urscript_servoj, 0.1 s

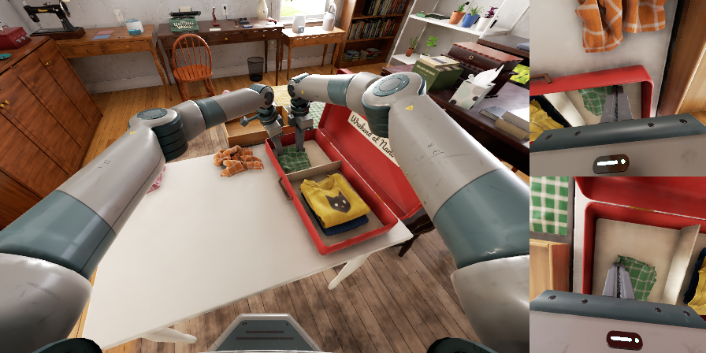R joints 93 6 -123 42 -68 76 104, 796 -150 31, -2 -12 -99, -95 -30 5, 3. L joints 82 4 -90 50 95 -70 -28, 768 -66 31, 5 -31 -95, 95 30 -5, 3. Torso joints 641. Base. Head 0 48. Camera 136 0 584, 66 0 -75, 0 -100 0
servoj([1.6288, 0.1083, -2.1393, 0.7319, -1.1945, 1.3224, 1.8195]) # right
rq_move(248) # right
servoj([1.4318, 0.0616, -1.5706, 0.8657, 1.6574, -1.2136, -0.4912]) # left
rq_move(250) # left
set_torso([0.641])
set_base([0.000, 0.000, 0.0000])
set_head([-0.0007, 0.8378])

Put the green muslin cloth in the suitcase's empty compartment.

servoj([1.6293, 0.1082, -2.1386, 0.7305, -1.1935, 1.3247, 1.8180]) # right
rq_move(240) # right
servoj([1.4315, 0.0632, -1.5707, 0.8679, 1.6577, -1.2143, -0.4905]) # left
rq_move(220) # left
set_base([0.000, 0.000, -0.0006])
